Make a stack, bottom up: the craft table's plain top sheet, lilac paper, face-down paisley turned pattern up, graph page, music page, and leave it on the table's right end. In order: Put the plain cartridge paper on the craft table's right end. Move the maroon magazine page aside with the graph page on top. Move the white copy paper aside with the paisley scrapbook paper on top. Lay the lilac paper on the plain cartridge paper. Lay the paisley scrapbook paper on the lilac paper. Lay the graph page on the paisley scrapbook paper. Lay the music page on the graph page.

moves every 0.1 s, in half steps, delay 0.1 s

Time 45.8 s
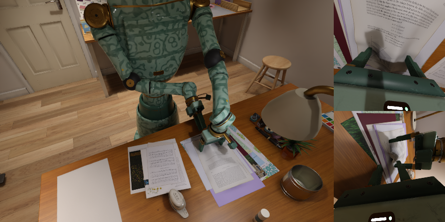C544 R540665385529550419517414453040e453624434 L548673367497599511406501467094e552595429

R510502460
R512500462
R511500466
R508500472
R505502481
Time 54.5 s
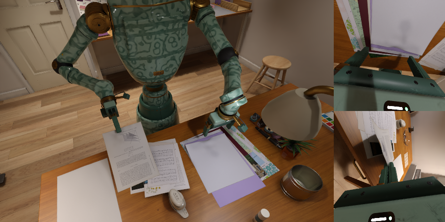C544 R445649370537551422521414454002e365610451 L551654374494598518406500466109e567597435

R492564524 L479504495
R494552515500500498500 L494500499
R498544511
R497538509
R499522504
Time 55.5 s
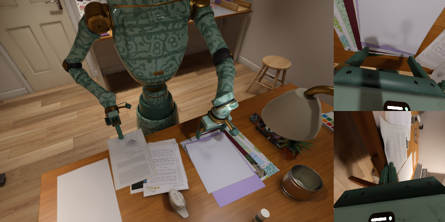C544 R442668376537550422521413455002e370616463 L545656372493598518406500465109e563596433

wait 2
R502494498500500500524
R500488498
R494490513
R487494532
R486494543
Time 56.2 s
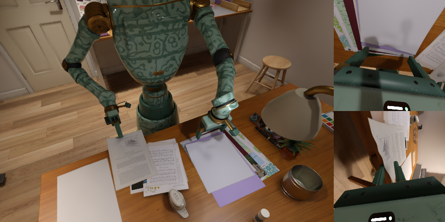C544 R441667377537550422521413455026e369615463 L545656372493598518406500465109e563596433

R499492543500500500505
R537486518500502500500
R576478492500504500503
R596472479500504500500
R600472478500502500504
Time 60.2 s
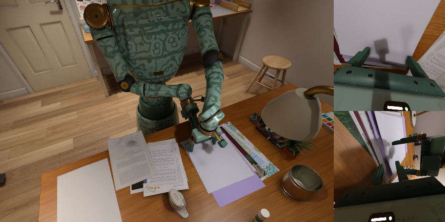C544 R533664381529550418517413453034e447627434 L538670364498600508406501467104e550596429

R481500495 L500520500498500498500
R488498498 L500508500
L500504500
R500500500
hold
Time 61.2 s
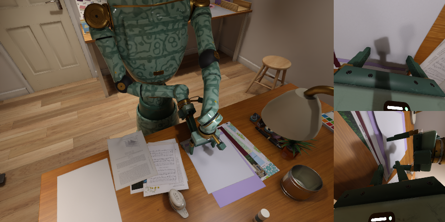C544 R530664380529550418517413453034e443628433 L538674364499600507406502467101e545595428

hold
hold
hold
L500504502500500502495
hold
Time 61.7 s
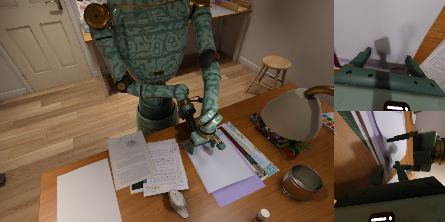C544 R530664380529550418517413453034e443628433 L538674364499600506406501467092e546595428

hold
hold
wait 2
L498504502502500500497
L498506502502500500494
hold
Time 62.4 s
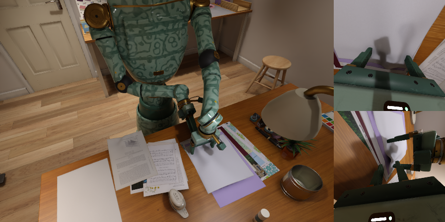C544 R530664380529550418517413453034e443628433 L538674364499600507406502467090e545594428

L503506504500500500495
hold
L501506504
hold
hold
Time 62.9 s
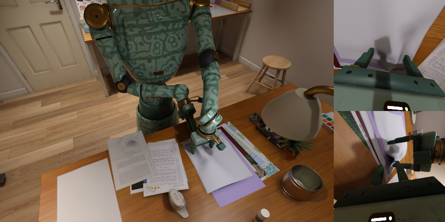C544 R530664380529550418516413453034e443628433 L538674364499600507406502467083e545594428

R499500484
R501502467
R506504461
R512502462
R513502466
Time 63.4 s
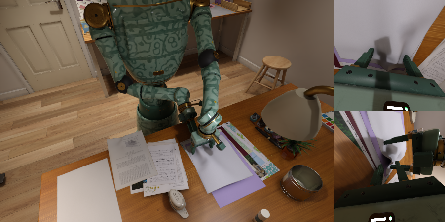C544 R531665374529550418517413453034e444627430 L538674364499600507406502467083e545595428

R509500470
R506502477
R505502483
R504502489
R503500493 L501504504502500502509
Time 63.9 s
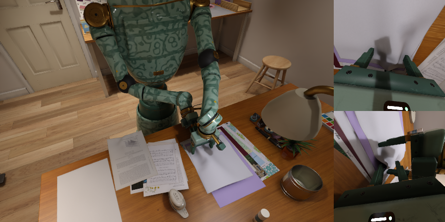C544 R533666367529550418516413453034e448623427 L538674364499600507406502467083e545595428

R501500496 L501496504
L501486504500500500517
R502498500 L505468503
R500498500500500500482 L513454504500500500504
R498502502 L538450510
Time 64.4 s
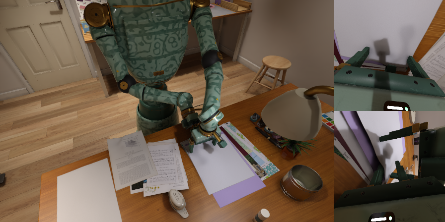C544 R534666366529550418516413453034e449623426 L538669364499600507406501467110e549596429

R499506504500500500468 L564450520
R499508508 L581456528e584502529
R499506508 L588462533
R498504502 L590464532
R498500500 L590466532
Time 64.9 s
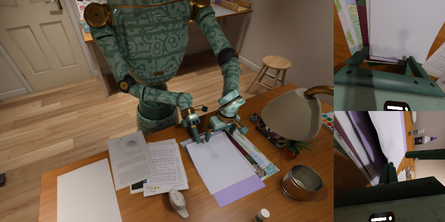C544 R533667367529550418516413453002e448624427 L558657370499600506406501467110e569598437

L592466532
R500496500 L590466532
R502478498502500500500e498494490 L590466530
R501456494504500501500e496492486 L584468529
R502434489507500503500e498492486 L567472524
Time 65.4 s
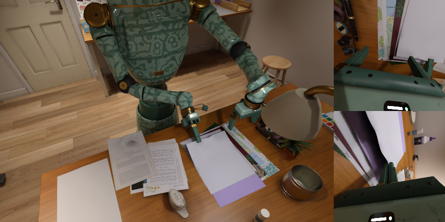C544 R533664366529551419516414452002e448623426 L583647379499600507406501467110e585595446

R504416487507502503500e503492483 L547480517
R503406483507502503500 L526490508
R505404479507500503500
R502404477
R502404475
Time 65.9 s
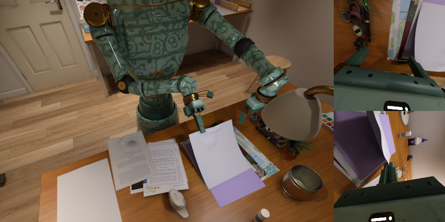C544 R534640362528557423519418446002e449620422 L592644382499600507406501467110e591592450

R502406473496502499500
R502408473e519472477
R501426478496500501500
R499450484498500500500
R499474494
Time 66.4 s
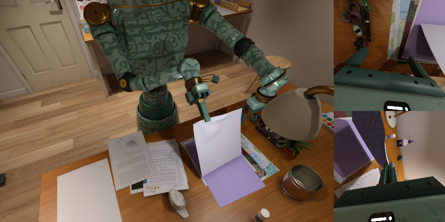C544 R535617355528555421518416448002e455614416 L592644382499600507406501467110e591592450

hold
hold
hold
hold
hold
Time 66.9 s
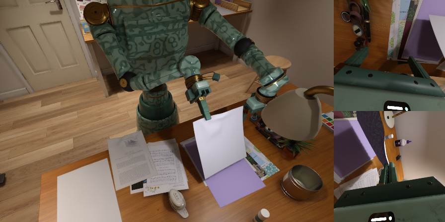C544 R535615354528555421518416448002e455613416 L592644382499600507406501467110e591592450

hold
hold
hold
hold
R476498502500498500500
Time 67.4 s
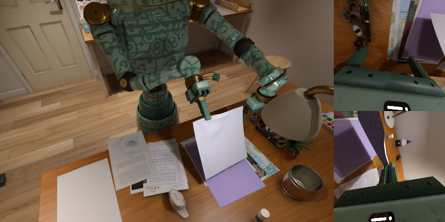C544 R535615354528555421518416448002e455613416 L592644382499600507406501467110e591592450

R450500504500494500500
R426502504500490500500
R407502501500490500500
R400504497500490500500
R399506492500492500500e396516494
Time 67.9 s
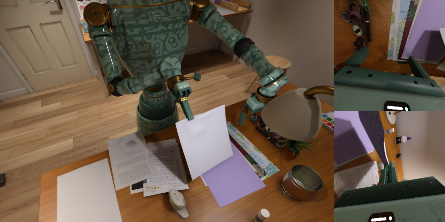C544 R517615355534554423521416450002e440619416 L592644382499600507406501467110e591592450

R398508482e396506494
R399510475
R401512473500500500500
R403516477
R413526498498500498500
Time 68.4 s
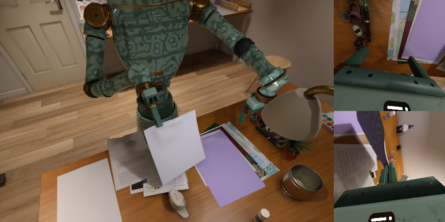C544 R492617350536554424523416451002e412621415 L592644382499600507406501467110e591592450

R425538522 L496500501
R444544545 L475506498502500500500
R461548561 L450512494504498501500
R466550566 L426518491505496503500
R468550568498500500500 L407524488507496505500
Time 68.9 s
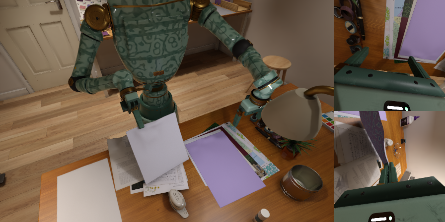C544 R472629360536553423522415452002e390621427 L584646381498600509406501466110e588593448

R470552567498500498500 L397526486509496505500
R470556564 L395524486509496503500
R473562559 L397524488507496503500
R476566554 L403524487507496505500
R477570546498502500500 L421520490507498505500
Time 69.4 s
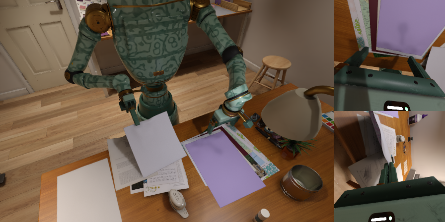C544 R464645377537551423522414453002e378620445 L556653377494598517407501462110e575596439

R480574540 L442514493505498503500
R489568532500500498500 L471506496
R493558521 L492500499
R494548513498500500500
R495538509
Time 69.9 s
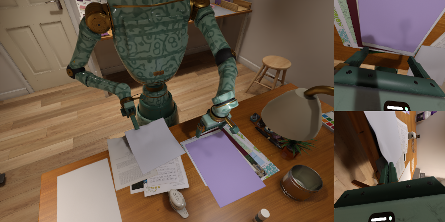C544 R460664386537550422521414454002e375620456 L545656375492598519408500461110e566597435

R497520507
hold
R500500500
R500500500
R500500500500500500524 L500504500
R502494498 L495520497
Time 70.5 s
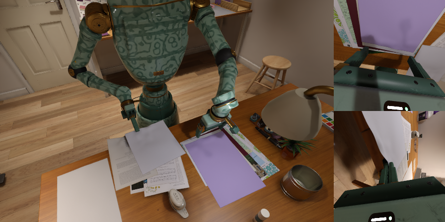C544 R460668387537550422521413455002e376621458 L545656375492598519408500461110e566597435

R502488498 L489538492500500498500
R494490511e488490498 L488552490
R486494528e481486511 L489560492
R483494543 L493550497
R487490549500500500505 L500536498
